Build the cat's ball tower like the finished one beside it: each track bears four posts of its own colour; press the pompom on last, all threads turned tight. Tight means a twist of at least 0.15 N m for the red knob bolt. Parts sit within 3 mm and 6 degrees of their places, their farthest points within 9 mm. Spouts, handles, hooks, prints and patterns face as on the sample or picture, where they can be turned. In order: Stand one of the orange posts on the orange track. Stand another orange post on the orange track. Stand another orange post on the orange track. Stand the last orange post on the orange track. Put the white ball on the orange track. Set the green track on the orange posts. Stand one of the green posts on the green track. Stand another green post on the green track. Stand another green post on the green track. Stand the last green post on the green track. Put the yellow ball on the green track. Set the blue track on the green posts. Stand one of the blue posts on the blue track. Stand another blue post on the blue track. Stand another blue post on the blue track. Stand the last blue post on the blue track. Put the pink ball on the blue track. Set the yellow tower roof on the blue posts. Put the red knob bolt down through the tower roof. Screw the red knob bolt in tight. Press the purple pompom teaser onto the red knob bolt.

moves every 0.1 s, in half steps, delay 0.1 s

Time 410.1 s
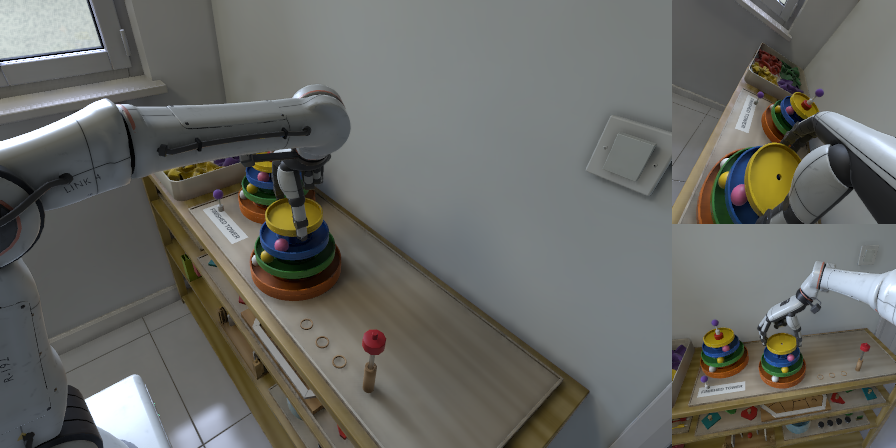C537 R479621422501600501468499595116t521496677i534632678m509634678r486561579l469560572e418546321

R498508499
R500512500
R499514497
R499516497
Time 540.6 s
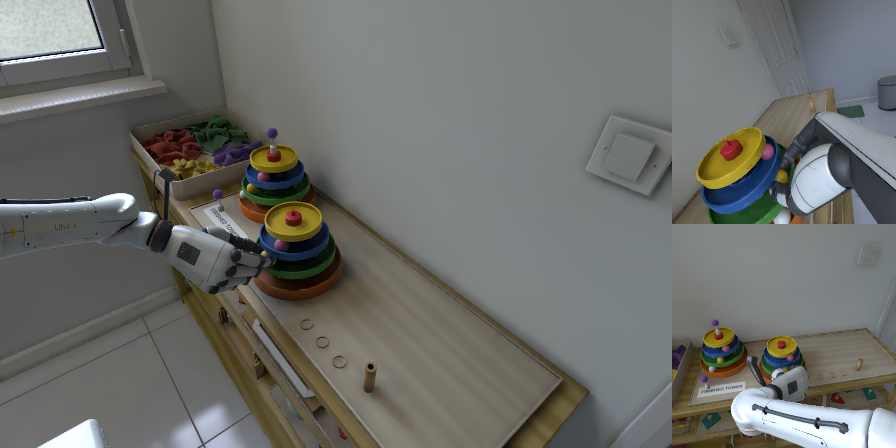C537 R464640409563556553565500424010t522543677i522587679m509562595r486559585l470557577e387561307

Ri500497499l500500501
Rt500501500i500499500m500500499r500500499l500500499
Rt500499500i500501500r500501498l500501499
Rt500499500i500501500
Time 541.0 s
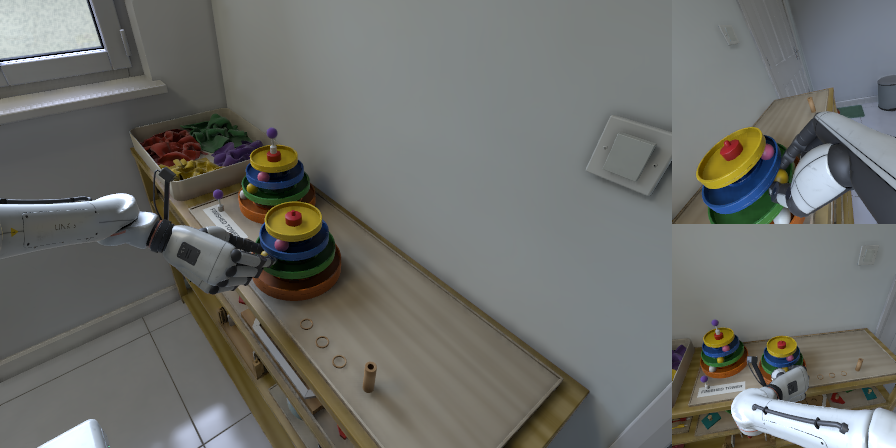C537 R464640409563556553565500424011t521542677i522588679m509562596r486559585l469557577e387561307

Rt500498500i499502500m500500499
Rt500498500i499503500
Rt500495500i499508500m500500501r500499502l500499501
Rt500497500m500500503r500499503l501498504
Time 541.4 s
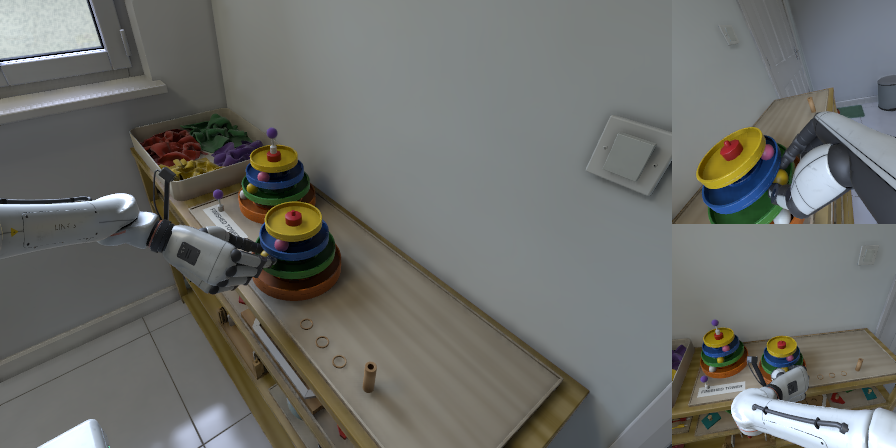C537 R464640409563556553565500424016t521539677i521592679m509562595r486559585l469558577e387561307

Rt500499500i500503499r499501505l501498505
R501500498m500500503r499501505l501499505
Rm500500503r500500503
Rm499500503r500499502l500500502
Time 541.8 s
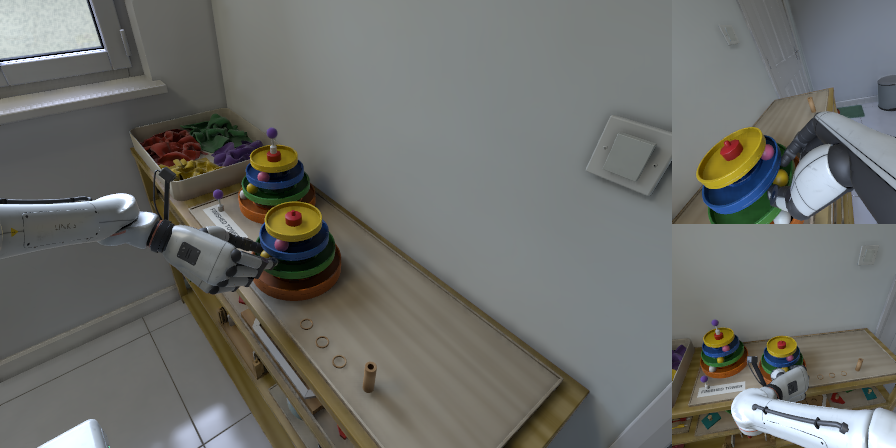C537 R464640409563556553565500424019t521538677i522595678m509562600r486559591l470556583e387561307

Rm499500503r500499502
Rm500500503l500500501
Rm500500503r500499502
Rm500500503
Rm500500503
R499498497
R497496496
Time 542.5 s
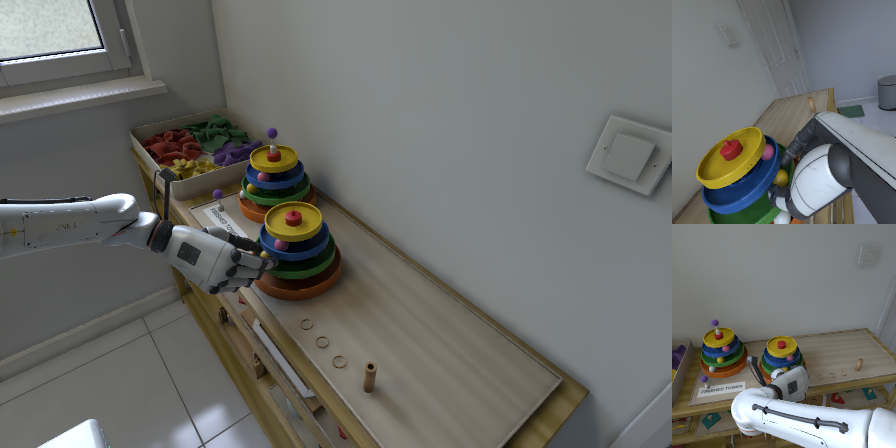C537 R464640409563556553565500424019t522538677i522595678m509561605r486557594l469555584e387561307

R495494493
R491492491
R490490488
R487486486
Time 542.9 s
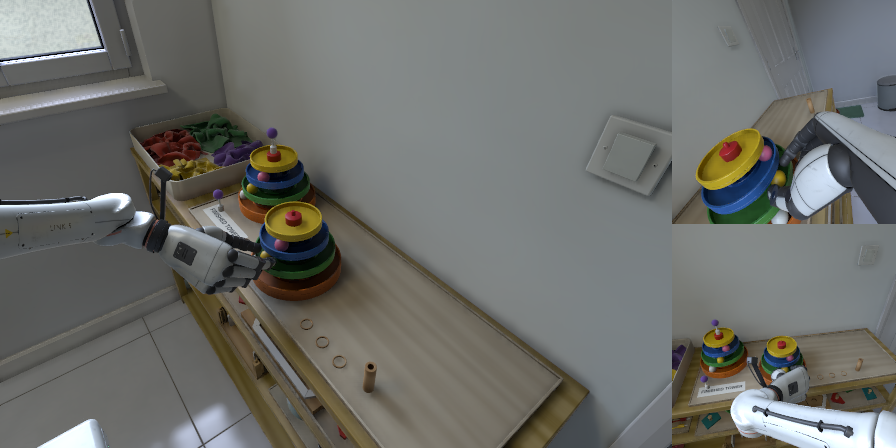C537 R462638408563556553565500424019t521538677i522595678m509561605r486557594l469555584e387560305

R483482482
R477476479
R476476478
R485486485
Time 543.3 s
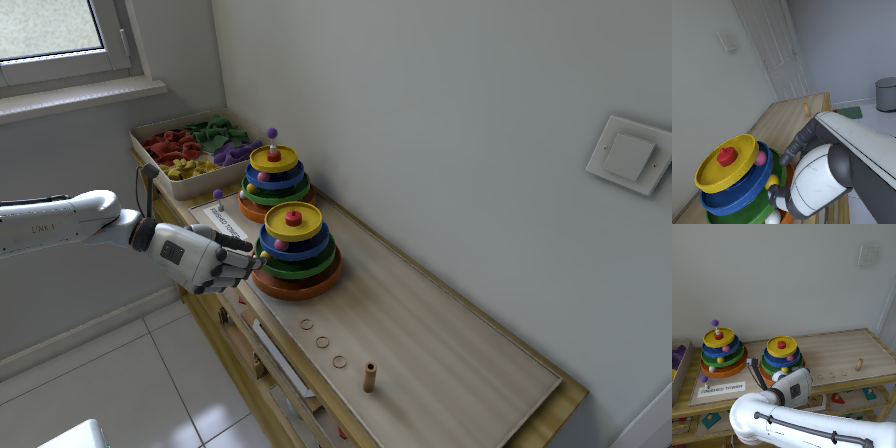C537 R458634404563556553565500424019t521538677i522595678m509561605r486557594l469555584e386560299

hold
R501500498
hold
R504496497502498501500
R520488493502486501500
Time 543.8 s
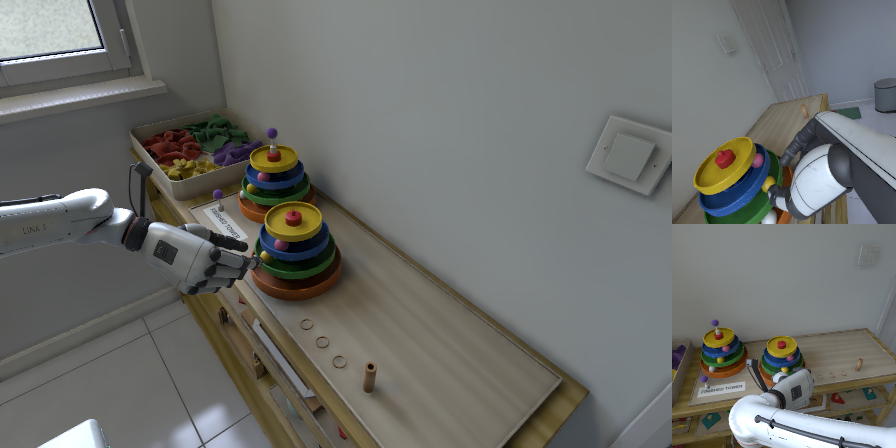C537 R457633403563556553565500424019t521538677i522595678m509561605r486557594l469555584e386560298

R537480486500472500500
R547476484500464500500
R547476489500462500500
R547476493500464500500
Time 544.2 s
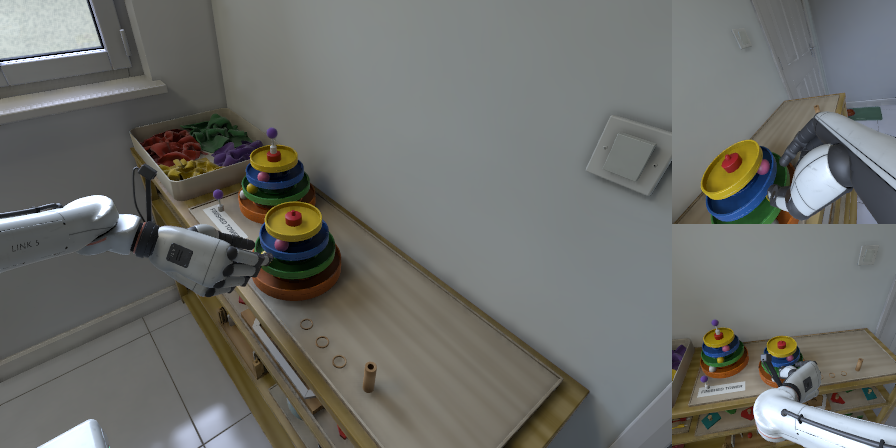C537 R464630402550556566579501439019t521538677i522595678m509561605r486557594l469555584e383561282

R541478495500468500500
R525484495501480498500
hold
hold
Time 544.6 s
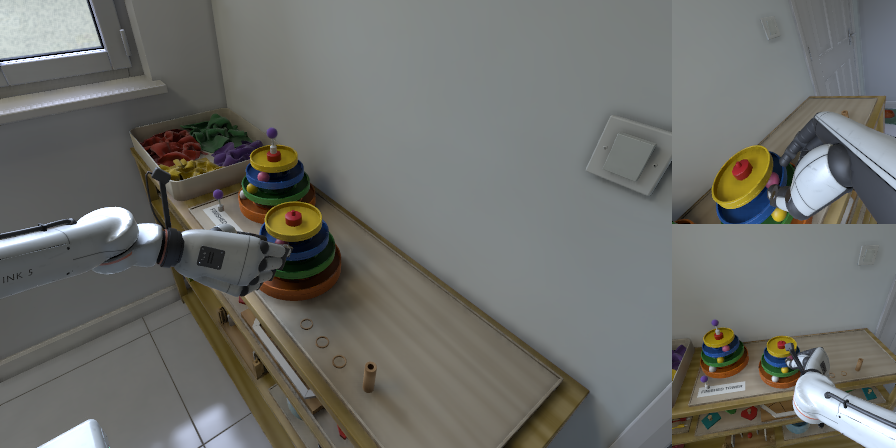C537 R471626402537556574589501455019t521538677i522595678m509561605r486557594l469555584e378562276

hold
R504502502500498500500
R506502506
R507504508
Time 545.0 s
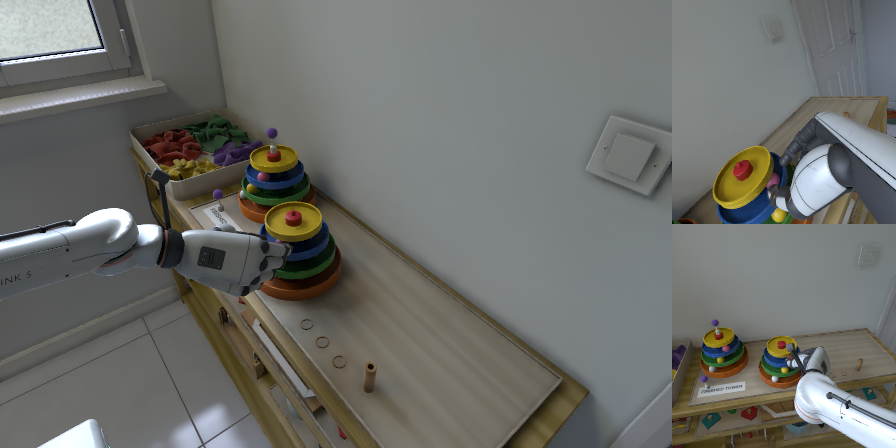C537 R471626402536556575590500456019t521538677i522595678m509561605r486557594l469555584e378562277

R506506510
R506508510
R506508510
R508510511
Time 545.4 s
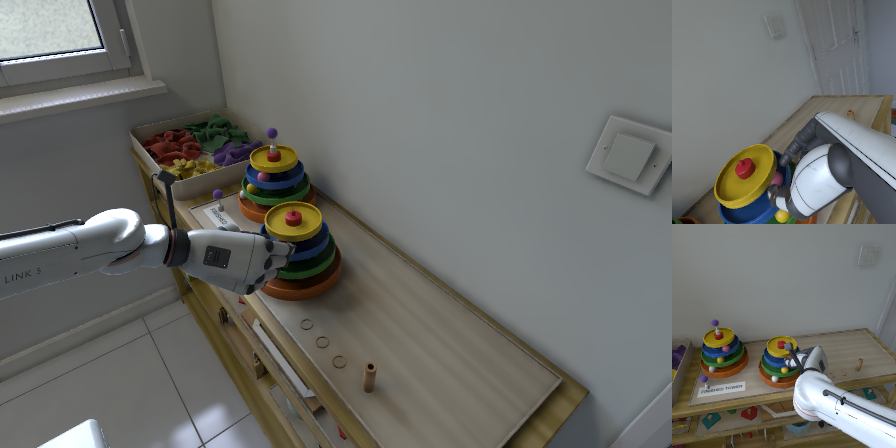C537 R472628405536556575590500456019t521538677i522595678m509561605r486557594l469555584e379561280

R507510513
R506506510
R505504507
R503500504
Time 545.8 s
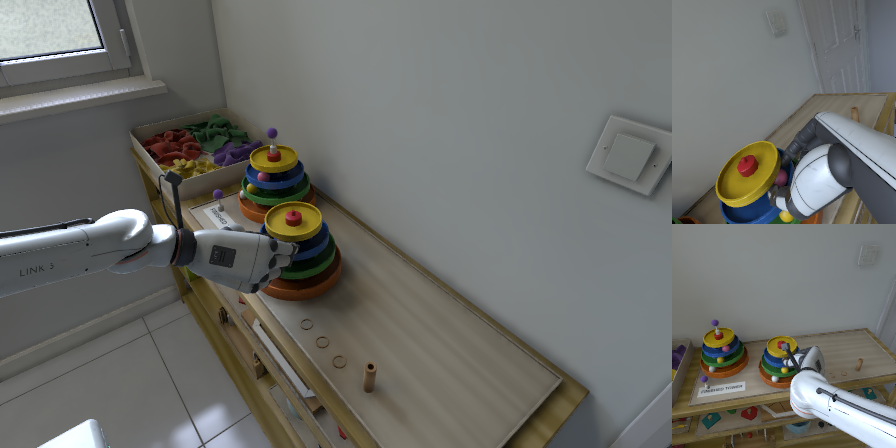C537 R473630407536556575590500456019t521538677i522595678m509561605r486557594l469555584e381561283

hold
hold
hold
Rt500505500i499496500
hold
